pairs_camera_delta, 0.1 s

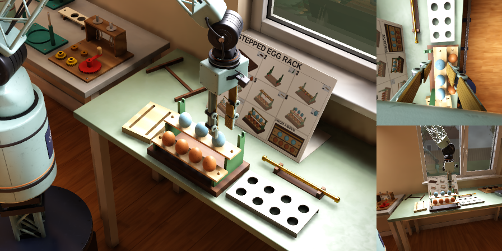R 102 0 1858, 0 76 65, -78 41 -48, 53. Base. Camera 1390, 1 -76 -65

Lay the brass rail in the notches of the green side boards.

position x=+46 y=-3 z=-17 rotation rx=+0.3 ry=-1.7 rz=-0.8 | base forward=+0 left=+0 turn_left=+0.0
